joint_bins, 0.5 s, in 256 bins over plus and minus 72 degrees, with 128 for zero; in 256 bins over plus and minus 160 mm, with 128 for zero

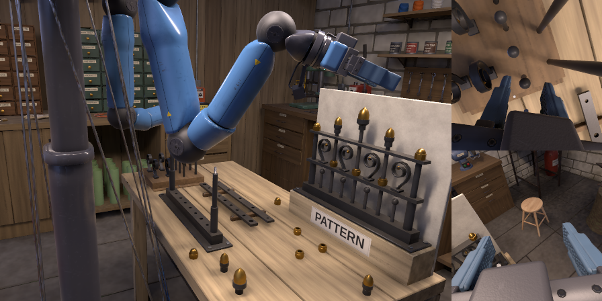R joints 55 7 140 21 -81 -12, 413 -562 544, 78 -51 -37, -55 -84 0, 94. L joints 30 -8 103 -10 -79 31, 381 429 151, 16 28 -95, 87 -49 0, 42. Torso joints 831. Base. Camera -166 -1034 573, 45 86 -25, 89 -45 3

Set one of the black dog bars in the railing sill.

94 132 130 94 134 148 255 128 128 125 128 131 128 114 128 128 128 128
